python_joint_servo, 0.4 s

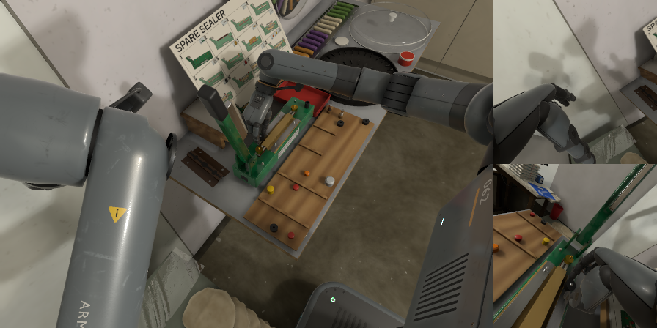R joints 34 42 -21 68 88 -84 -78, 592 -289 933, -1 5 -100, 7 100 5, 14, tips 18 25 123, 25 66 125, 6 45 64, -13 42 57. L joints 66 63 -35 117 65 -97 59, 583 166 1312, 0 0 -100, -100 0 0, 96, tips 17 13 122, 29 -106 123, 6 -107 125, -18 -107 121. Torso joints 782. Base. Camera 265 214 1660, 34 -44 -83, -85 -53 -7
right.servo_j([0.591, 0.740, -0.368, 1.190, 1.543, -1.461, -1.361])
right.gripper.move(0.014)
right.move_thumb(0.018, 0.025, 0.123)
right.move_index(0.025, 0.066, 0.125)
right.move_middle(0.006, 0.045, 0.064)
right.move_ring(-0.013, 0.042, 0.057)
left.servo_j([1.144, 1.104, -0.617, 2.051, 1.129, -1.687, 1.022])
left.gripper.move(0.096)
left.move_thumb(0.017, 0.013, 0.122)
left.move_index(0.029, -0.106, 0.123)
left.move_middle(0.006, -0.107, 0.125)
left.move_ring(-0.018, -0.107, 0.121)
torso.move(0.782)
base.move(0.000, 0.000, 0.000)

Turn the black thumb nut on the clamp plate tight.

right.servo_j([0.627, 0.726, -0.383, 1.135, 1.550, -1.496, -1.413])
right.gripper.move(0.008)
right.move_thumb(0.017, 0.030, 0.123)
right.move_index(0.025, 0.063, 0.124)
right.move_middle(0.006, 0.044, 0.075)
right.move_ring(-0.014, 0.040, 0.067)
left.servo_j([1.146, 1.102, -0.619, 2.047, 1.128, -1.687, 1.021])
